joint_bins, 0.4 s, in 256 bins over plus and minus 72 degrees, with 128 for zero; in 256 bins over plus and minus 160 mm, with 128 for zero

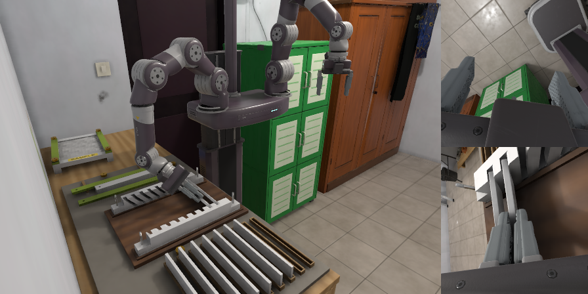R joints 81 45 53 79 -120 -55 -124, 255 -391 67, 64 49 -59, 0 -77 -64, 8. L joints 5 4 -7 133 0 49 -50, 326 209 354, 0 0 -100, -71 -70 0, 94. Torso joints 848. Base. Camera 948 -782 592, -75 53 -39, 58 81 -2

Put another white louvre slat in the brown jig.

129 126 126 129 125 126 132 60 128 128 128 128 128 128 128 255 128 128 128 128
